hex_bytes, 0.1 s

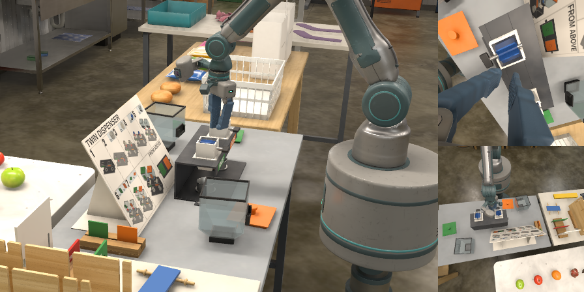R 21 676 1812, -1 100 3, -62 -3 78, 19. Base. Camera 888, 2 38 92, 100 -4 0

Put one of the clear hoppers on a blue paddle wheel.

93472581F81A8056BAC89800800800
